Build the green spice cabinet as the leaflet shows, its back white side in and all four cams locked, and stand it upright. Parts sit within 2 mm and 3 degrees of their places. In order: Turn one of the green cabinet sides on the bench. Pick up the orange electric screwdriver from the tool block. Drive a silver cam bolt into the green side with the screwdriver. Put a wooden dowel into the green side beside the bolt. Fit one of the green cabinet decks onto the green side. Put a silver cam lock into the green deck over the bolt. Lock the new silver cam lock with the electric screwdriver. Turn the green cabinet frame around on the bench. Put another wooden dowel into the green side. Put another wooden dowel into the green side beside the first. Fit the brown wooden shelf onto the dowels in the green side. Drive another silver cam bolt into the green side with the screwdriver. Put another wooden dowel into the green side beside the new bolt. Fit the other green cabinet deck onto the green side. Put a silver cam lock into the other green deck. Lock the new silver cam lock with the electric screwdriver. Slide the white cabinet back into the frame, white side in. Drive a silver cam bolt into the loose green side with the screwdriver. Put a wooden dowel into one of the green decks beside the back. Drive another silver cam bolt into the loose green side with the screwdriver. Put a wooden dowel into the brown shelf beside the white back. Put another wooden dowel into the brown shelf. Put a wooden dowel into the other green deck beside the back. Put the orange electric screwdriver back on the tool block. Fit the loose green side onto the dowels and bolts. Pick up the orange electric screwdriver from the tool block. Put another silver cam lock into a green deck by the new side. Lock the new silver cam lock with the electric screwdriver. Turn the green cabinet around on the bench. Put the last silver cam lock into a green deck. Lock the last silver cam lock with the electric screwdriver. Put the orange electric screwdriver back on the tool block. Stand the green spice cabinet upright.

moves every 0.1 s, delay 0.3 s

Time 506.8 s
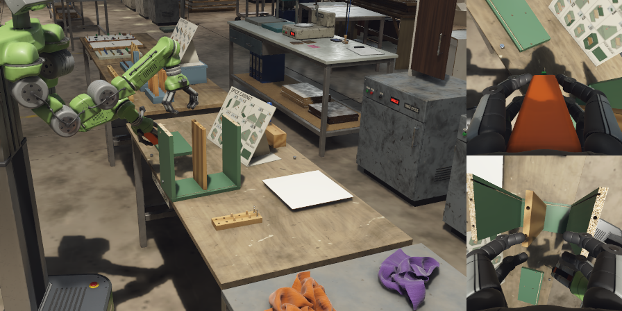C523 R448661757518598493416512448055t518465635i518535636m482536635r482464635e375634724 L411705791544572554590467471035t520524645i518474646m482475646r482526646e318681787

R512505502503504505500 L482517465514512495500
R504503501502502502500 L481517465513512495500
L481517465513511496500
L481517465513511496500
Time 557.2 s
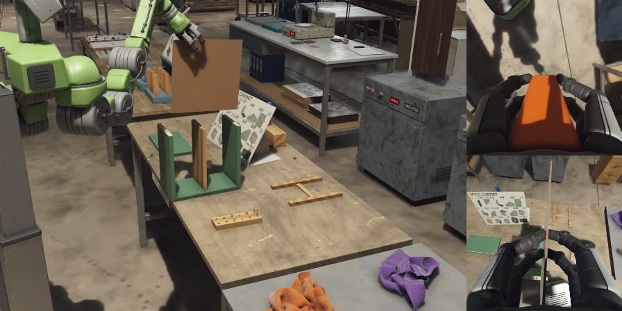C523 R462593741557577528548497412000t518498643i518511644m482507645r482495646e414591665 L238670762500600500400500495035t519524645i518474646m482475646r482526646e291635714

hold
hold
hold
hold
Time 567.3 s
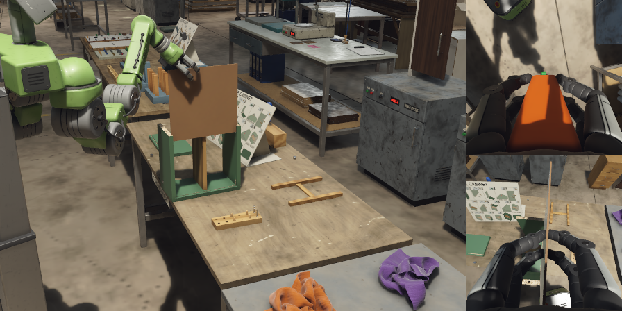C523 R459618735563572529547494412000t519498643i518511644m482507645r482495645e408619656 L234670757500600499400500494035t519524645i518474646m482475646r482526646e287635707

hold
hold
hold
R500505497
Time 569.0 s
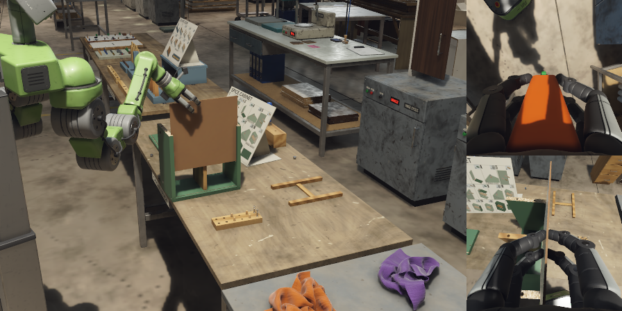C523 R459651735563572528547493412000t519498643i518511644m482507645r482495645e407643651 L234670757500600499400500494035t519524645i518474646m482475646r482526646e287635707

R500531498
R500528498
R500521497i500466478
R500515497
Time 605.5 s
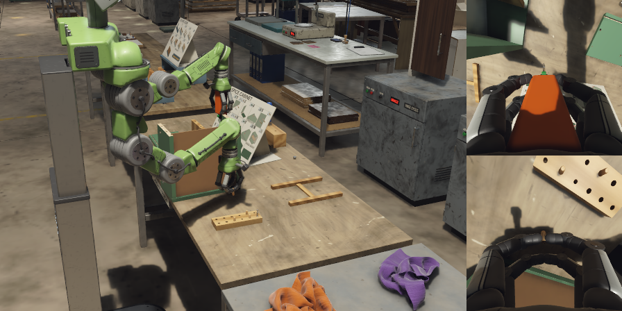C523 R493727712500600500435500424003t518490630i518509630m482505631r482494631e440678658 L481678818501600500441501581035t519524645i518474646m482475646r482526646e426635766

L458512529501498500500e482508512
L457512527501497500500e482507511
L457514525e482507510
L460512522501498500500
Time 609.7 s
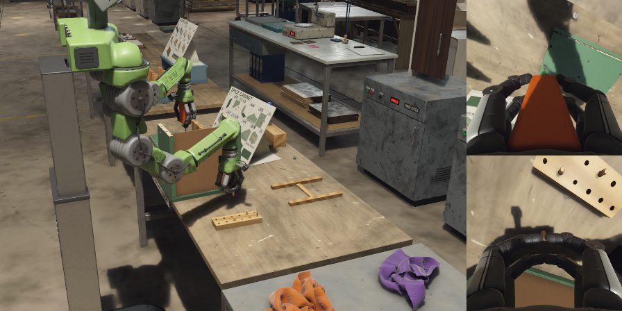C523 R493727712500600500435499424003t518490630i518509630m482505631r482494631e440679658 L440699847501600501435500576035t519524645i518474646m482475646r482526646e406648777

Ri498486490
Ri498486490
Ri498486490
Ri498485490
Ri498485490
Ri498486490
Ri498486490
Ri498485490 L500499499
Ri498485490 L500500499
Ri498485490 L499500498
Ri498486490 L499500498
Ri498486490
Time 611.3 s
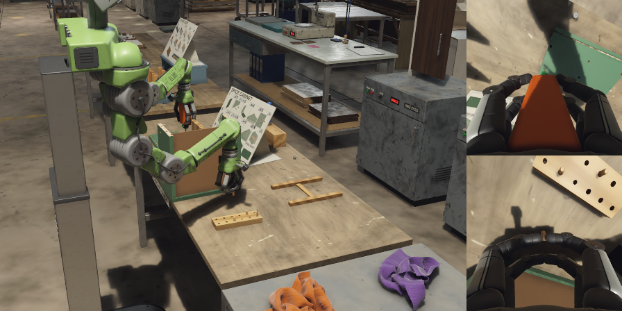C523 R493727712500600500435500424003t518490630i518509630m482505631r482494631e440679658 L440700847501600502435500576035t519524645i518474646m482475646r482526646e406648777

Ri498486490
Ri498485490
Ri498485490 L499500499
Ri498485490 L499501499
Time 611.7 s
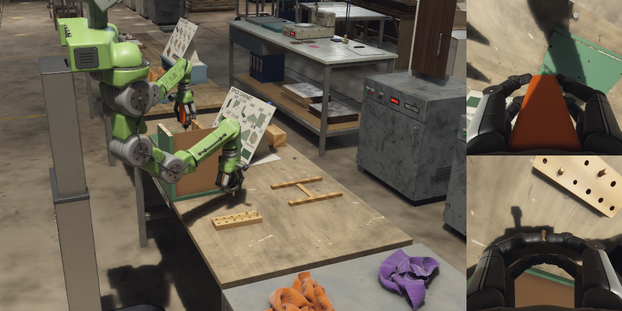C523 R493727712500600500435500424003t519490630i518509630m482505631r482494631e440679658 L440700847501600502435500576035t519524645i518474646m482475646r482526646e406648777

Ri498485490 L499502498
Ri498485490 L499503498
Ri498485490
Ri498485490 L500503498500500500500
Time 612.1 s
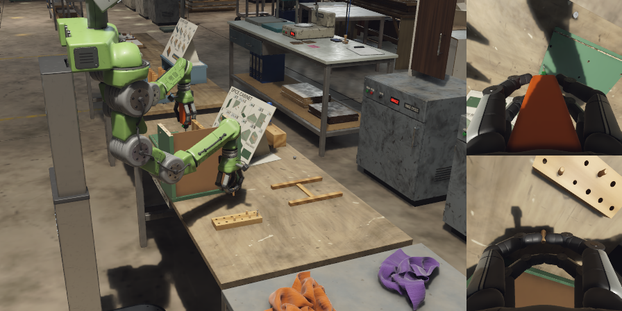C523 R493727712500600500435500424003t519490630i518509630m482505631r482494631e440679658 L440700847501600502435500576035t519524645i518473646m482475646r482526646e406648777

Ri498485490
Ri498485490 L499504499
Ri498485490
Ri498485490
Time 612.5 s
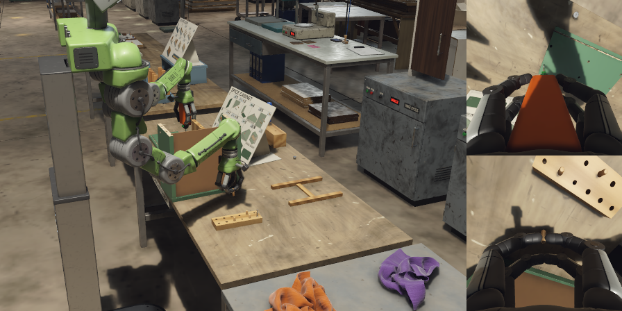C523 R493727712500600500435500424003t519490630i518509630m482505631r482494631e440678658 L440701847501600502435499576035t520524645i518473646m482475646r482526646e406649777

Ri498485490
Ri498485490
Ri498485490
Ri498485490
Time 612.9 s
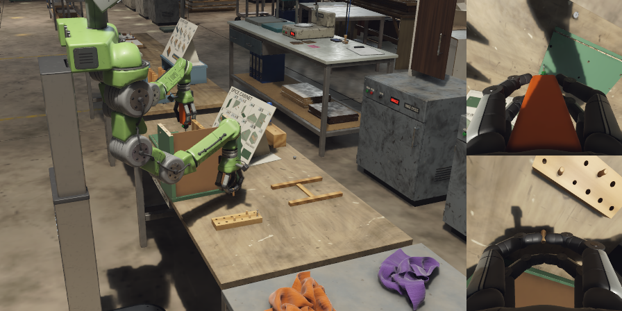C523 R493727712500600500435500424003t519490630i518509630m482505631r482494631e440678658 L440701847501600502435499576035t520524645i518473646m482475645r482525646e406648777

Ri498485490
Ri498485490
Ri498485490
Ri498485490 L500504498
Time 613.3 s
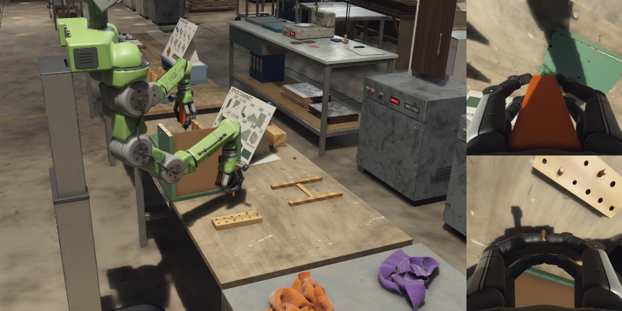C523 R493727712500600500435500424003t519490630i518509630m482505631r482494631e440678658 L440701847501600502435500576035t520524645i518473646m482475645r482525646e406648777

Ri498485490
Ri498485490
Ri498485490 L499504499
Ri498485490
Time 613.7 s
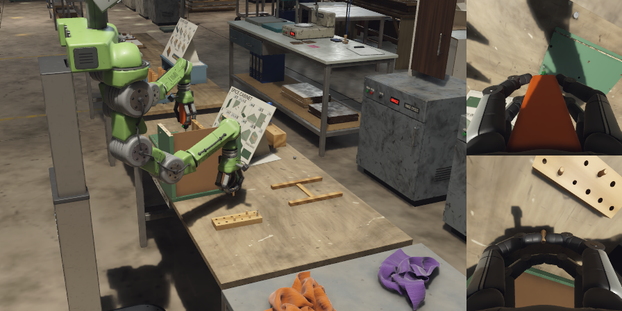C523 R493727712500600500435500424003t519490630i518509630m482505631r482494631e440678658 L440701847501600502435499576035t520524645i518473646m482475645r482526646e406649777

Ri498485490
Ri498485490 L500505499
Ri498485490
Ri498485490 L499504498
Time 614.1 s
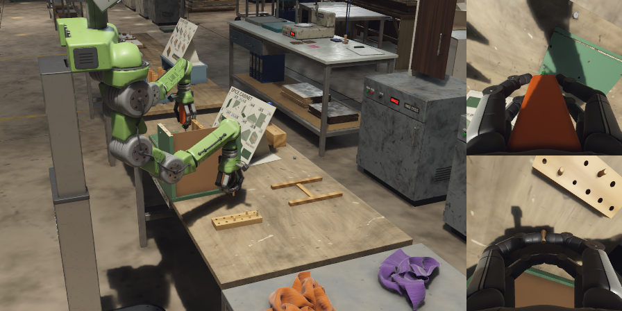C523 R493727712500600500435500424003t519490630i518509630m482505631r482494631e440678658 L440701847501600502435500576035t520524645i518473646m482475645r482525646e406649777

Ri498485490
Ri498485490
Ri499485490
Ri499485490
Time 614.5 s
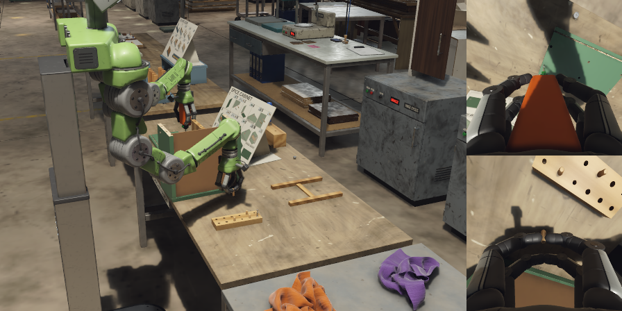C523 R493727712500600500435500424003t519490630i518509630m482505631r482494631e440678658 L440701847501600502435499576035t520524645i518473646m482475645r482526646e406649777

Ri499485490
Ri499485490
Ri499485490 L500504499
Ri499485490 L500506499
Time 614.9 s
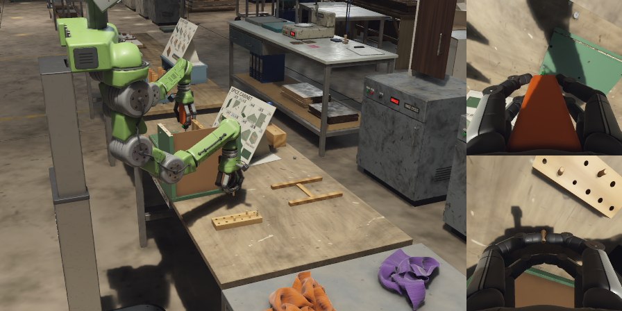C523 R493727712500600500435500424003t519490630i518509630m482505631r482494631e440678658 L440701847501600502435499576035t520524645i518473646m482475645r482526646e406649777

Ri499485490 L499508499
Ri499485490 L499509499
L500510499
hold
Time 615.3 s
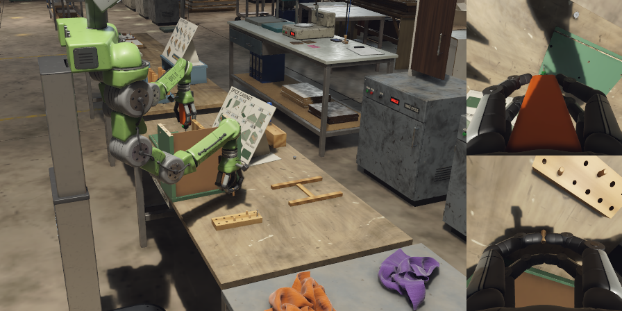C523 R493727712500600500435500424003t519490630i518509630m482505631r482494631e440678658 L440701847501600502435499576035t520524645i518473646m482475645r482525646e406649777

L499510499
L499511499
L499511499
Lm500542478r500457477
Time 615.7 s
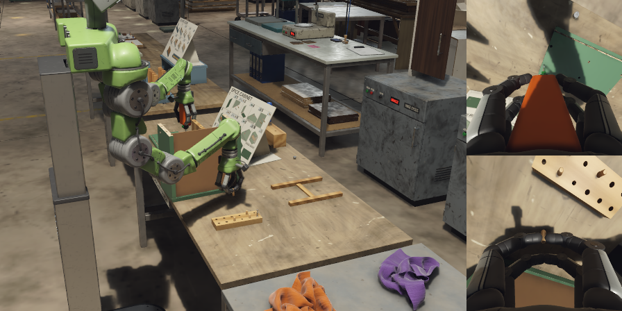C523 R493727712500600500435500424003t519490630i518509630m482505631r482494631e440678658 L440701847501600502434499576035t520524645i518473646m482476645r482525646e406649777

hold
hold
hold
L499510499
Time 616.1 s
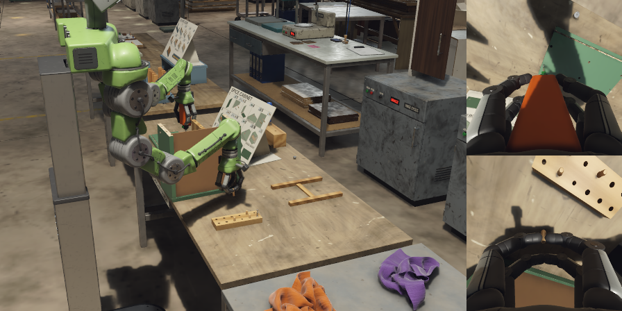C523 R493727712500600500435500424003t519490630i518509630m482505631r482494631e440678658 L440702847501600502434499575035t520524645i518473646m482476645r482525646e406649777

hold
L499511499
hold
L499511499
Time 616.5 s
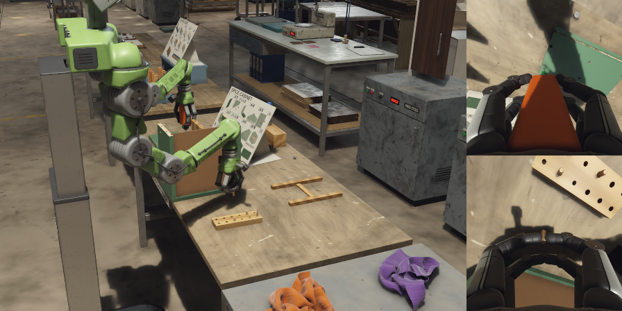C523 R493727712500600500435500424003t519490630i518509630m482505631r482494631e440678658 L440702847501600502434499575035t520524645i518473646m482476645r482525646e406649777

L499511499
L499512499
hold
hold
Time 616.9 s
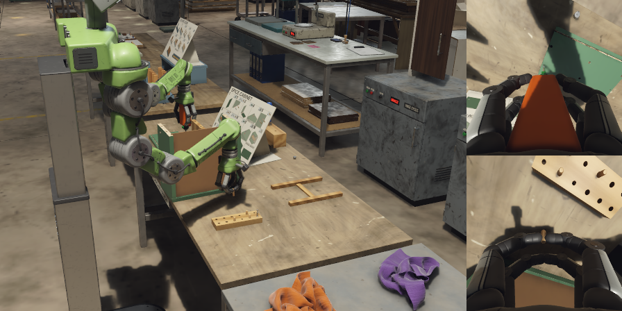C523 R493727712500600500435500424003t519490630i518509630m482505631r482494631e440678658 L440702847501600502434499575035t520524645i518473646m482476645r482525646e406649778

hold
hold
L499511499
hold
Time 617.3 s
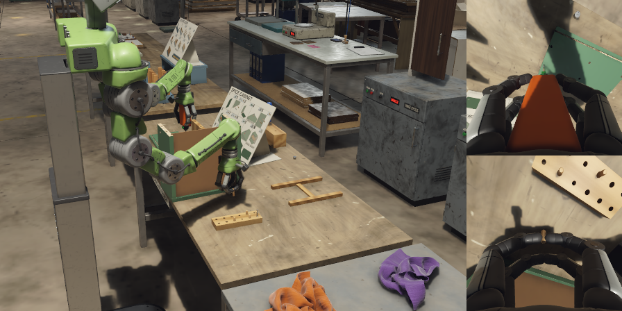C523 R493727712500600500435500424003t519490630i518509630m482505631r482494631e440678658 L440702847501600502434499575035t520524645i518473646m482476645r482525646e406649778

L499511499
hold
hold
hold
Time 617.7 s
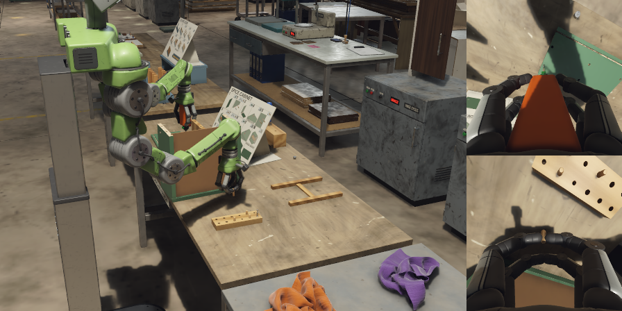C523 R493727712500600500435500424003t519490630i518509630m482505631r482494631e440678658 L440702847501600502434499575035t520524645i518473646m482476645r482525646e406649777

L499507499
L499501499500503500500
L499491499
L499480498
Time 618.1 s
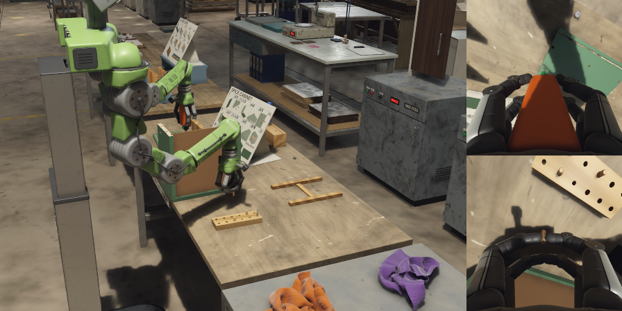C523 R493727712500600500435500424003t519490630i518509630m482505631r482494631e440678658 L440702847501600502434499575035t520524645i518473646m482476645r482526646e406649777

L499474498501501499500
L499476497
L499485497
hold
